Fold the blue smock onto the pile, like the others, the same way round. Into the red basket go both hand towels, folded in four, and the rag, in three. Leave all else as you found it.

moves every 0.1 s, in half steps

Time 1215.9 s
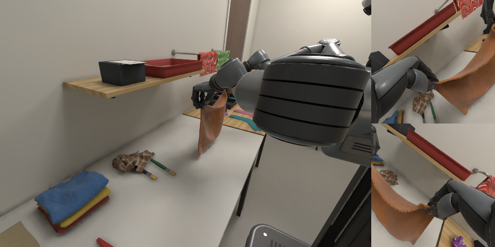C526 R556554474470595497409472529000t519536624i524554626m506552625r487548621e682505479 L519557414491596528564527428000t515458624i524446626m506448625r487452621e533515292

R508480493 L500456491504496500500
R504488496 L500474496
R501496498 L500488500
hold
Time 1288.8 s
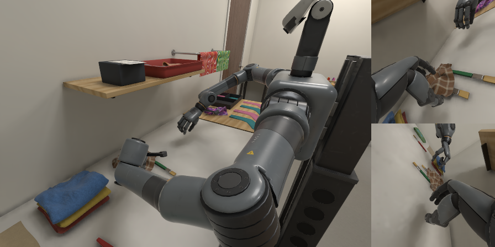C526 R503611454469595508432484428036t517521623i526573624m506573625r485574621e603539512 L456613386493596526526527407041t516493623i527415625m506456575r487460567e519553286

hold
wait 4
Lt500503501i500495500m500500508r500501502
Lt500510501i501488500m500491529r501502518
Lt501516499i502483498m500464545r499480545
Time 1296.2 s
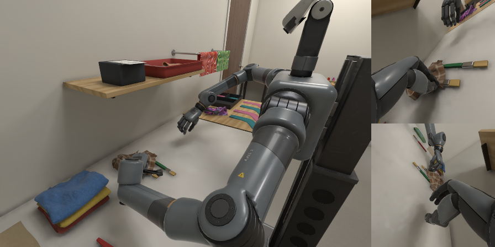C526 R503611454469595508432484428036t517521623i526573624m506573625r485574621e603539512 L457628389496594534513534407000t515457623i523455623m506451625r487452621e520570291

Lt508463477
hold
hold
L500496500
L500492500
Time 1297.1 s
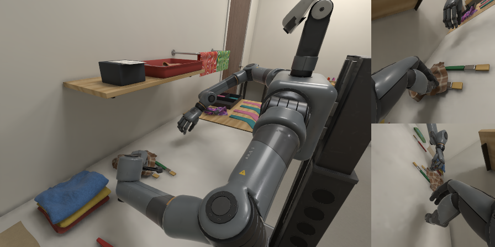C526 R503611454469595508432484428036t517521623i526573624m506573625r485574621e603539512 L457624389496594533513534407000t513455622i523455623m506450626r487452621e519568290

L500484500
L500488500t504499500i500496501m500501498r500497500
L500492500
Lt504494498i500500499m500503497
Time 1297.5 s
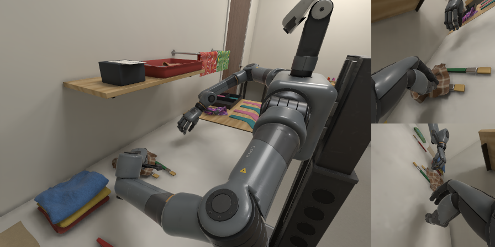C526 R503611454469595508432484428036t517521623i526573624m506573625r485574621e603539512 L457621389496594533513534407000t514457623i524451624m506448625r487449621e519566290

Lt504483493i499508496m500505497
Lt504484492i499508496
Lt503489495i500504498m500504498
Lt502496498i500501500m500502499
L501500498498500499500t502501499i500496501m500497500r500496500
L501500498496500500500t501514501i501485503m500488502r499488500
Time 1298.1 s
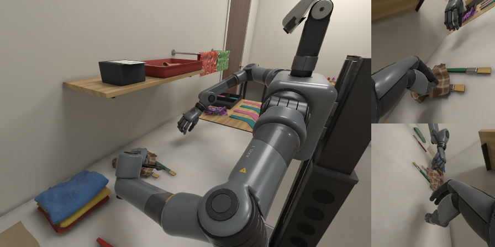C526 R503611454469595508432484428036t517521623i526573624m506573625r485574621e603539512 L457621389496594533513533407000t514457622i524450624m506447625r487448621e519566290

L500500500491500500500t500524501i502478502m500483501r499484500
L503498499487500498500t501523501i502478501m500482500r498483500
L503498499487500498500i501487499m500488499r499488500
L503500499487500498500t501505500
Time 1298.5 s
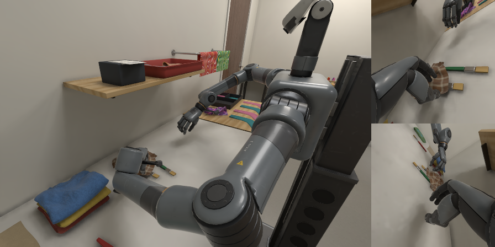C526 R503611454469595508432484428036t517521623i526573624m506573625r485574621e603539512 L457621388497597525514526404036t515480623i526427626m506428626r485429621e516561290

L503500499488500496500i500499499
L503500499487500498500t501500501
L503500499487502498500m500501500
L503500499487502498500t501499500
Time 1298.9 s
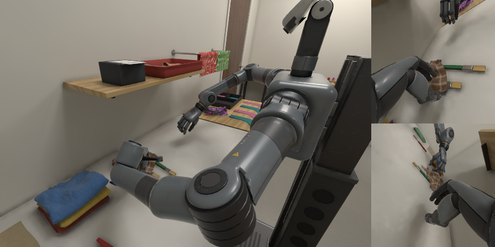C526 R503611454469595508432484428036t517521623i526573624m506573625r485574621e603539512 L457622388498599516513516402039t516481623i526426625m506426625r485427621e513557292

L503502499487500498500t501499500i500501500m500501499
L502504501487500498500t501499500
L503510499487500498500
L504518500487500498500
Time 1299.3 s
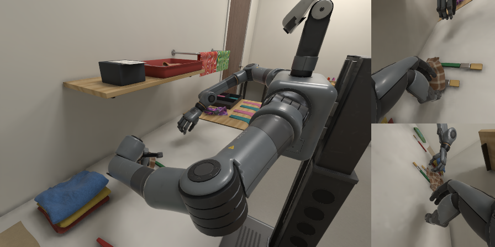C526 R503611454469595508432484428036t517521623i526573624m506573625r485574621e603539512 L458623387500600507514507401037t517480623i526427625m506427624r485427621e510554294

L504520500490500497500
L502518501494500499500
L500512500496500500500
hold
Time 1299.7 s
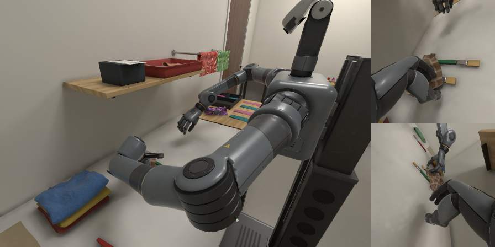C526 R503611454469595508432484428036t517521623i526573624m506573625r485574621e603539512 L458627387500600501514501401036t517480623i526427625m506427624r485427621e509555295

hold
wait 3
L500502500
L502504501
hold
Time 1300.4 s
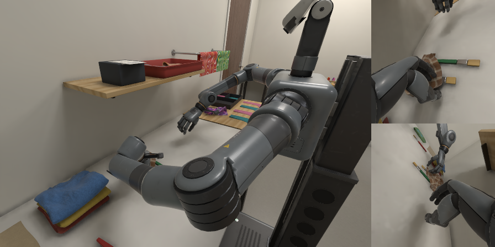C526 R503611454469595508432484428036t517521623i526573624m506573625r485574621e603539512 L458627387501600501514501401036t517480623i526427625m506427624r485427621e509555296

L501502498
hold
hold
hold
L500502500
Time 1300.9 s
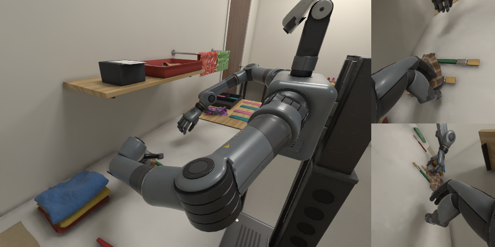C526 R503611454469595508432484428036t517521623i526573624m506573625r485574621e603539512 L458628387501600501514501401036t517480623i526427625m506427624r485427621e509555295

hold
L500504500
L500504500
hold
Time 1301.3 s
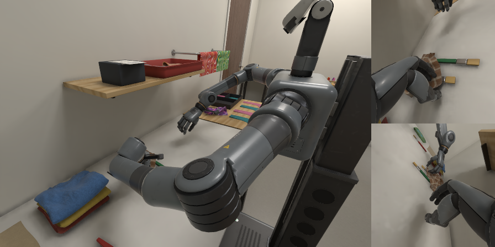C526 R503611454469595508432484428036t517521623i526573624m506573625r485574621e603539512 L458628387500600501514501401036t517480623i526427625m506427624r485427621e509556296

L498504495
L497504492
L495502491
L495502491
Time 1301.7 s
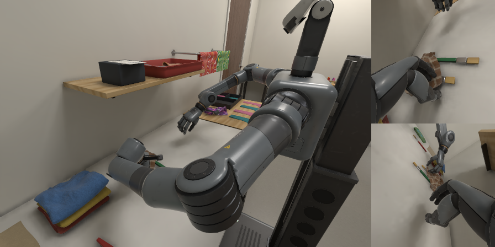C526 R503611454469595508432484428036t517521623i526573624m506573625r485574621e603539512 L458628386501600501514501401037t517480623i526427625m506427624r485427621e509556295

L495502491
L496504489i500501500
L496504489
L495504488
